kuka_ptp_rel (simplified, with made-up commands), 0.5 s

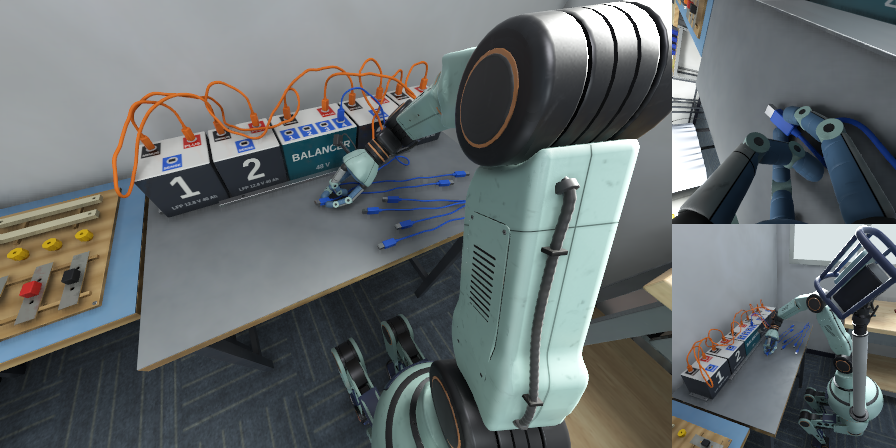R joints 20 15 102 53 81 46, 459 36 18, 1 78 -63, -1 -63 -78, 21, tips 0 28 102, 13 0 149, -13 3 149. Torso joints 34. Base. Camera 86 180 448, 54 -24 -81, -41 -91 0

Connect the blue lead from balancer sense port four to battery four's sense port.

PTP_REL {A1 5.54, A2 -9.06, A3 -1.43, A4 -8.59, A5 3.62, A6 -6.93}
GRIP(5.8)
